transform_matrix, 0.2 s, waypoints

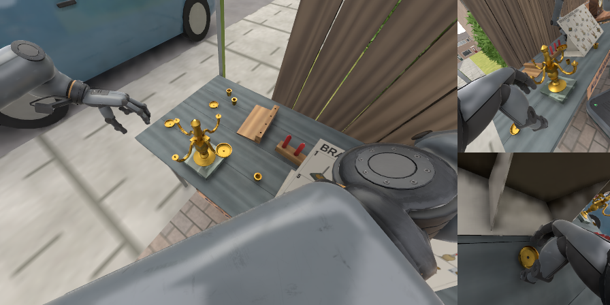R 56 -559 23, 0 1 -100, 17 98 1, 67, tips 16 5 124, 27 88 125, 6 88 125, -13 40 67. L 552 130 205, -25 -19 -95, -1 98 -19, 67, tips 17 -5 124, 27 -88 125, 6 -88 125, -13 -40 66. Base. Head -23 59. Camera 113 -27 596, 47 -20 -86, -39 -92 0
right matrix: -0.985 0.173 0.002 0.056 0.173 0.985 0.007 -0.559 0.000 0.007 -1.000 0.023; gripper: 0.067; thumb: 0.016 0.005 0.124; index: 0.027 0.088 0.125; middle: 0.006 0.088 0.125; ring: -0.013 0.040 0.067
left matrix: -0.968 -0.007 -0.251 0.552 0.042 0.982 -0.186 0.130 0.248 -0.190 -0.950 0.205; gripper: 0.067; thumb: 0.017 -0.005 0.124; index: 0.027 -0.088 0.125; middle: 0.006 -0.088 0.125; ring: -0.013 -0.040 0.066
base: 0.000 0.000 0.000
head: -0.400 1.032

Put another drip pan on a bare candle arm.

right matrix: -0.985 0.173 0.002 0.055 0.173 0.985 0.005 -0.560 -0.001 0.005 -1.000 0.014; ring: -0.013 0.040 0.066
left matrix: -0.968 -0.007 -0.252 0.552 0.042 0.982 -0.186 0.131 0.248 -0.190 -0.950 0.205; index: 0.028 -0.089 0.125; middle: 0.006 -0.089 0.125; ring: -0.013 -0.040 0.067
